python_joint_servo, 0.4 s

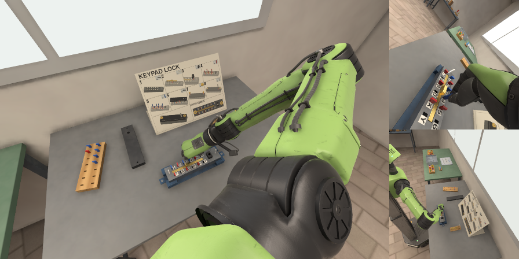R joints -52 96 124 -1 34, 347 -273 76, 32 -1 -95, 37 92 11, 0, tips 15 40 125, 16 54 126, 7 45 65, -11 42 57. Torso joints 769. Base. Head -46 52. Camera 103 -55 668, 43 -45 -78, -72 -70 0
arm.servo_j([-0.904, 1.674, 2.170, -0.018, 0.596])
arm.gripper.move(0.000)
arm.move_thumb(0.015, 0.040, 0.125)
arm.move_index(0.016, 0.054, 0.126)
arm.move_middle(0.007, 0.045, 0.065)
arm.move_ring(-0.011, 0.042, 0.057)
torso.move(0.769)
base.move(0.000, 0.000, 0.000)
head.move(-0.799, 0.900)

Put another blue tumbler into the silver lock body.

arm.servo_j([-0.903, 1.675, 2.171, -0.019, 0.597])
arm.move_thumb(0.016, 0.047, 0.122)
arm.move_index(0.018, 0.046, 0.123)
torso.move(0.763)
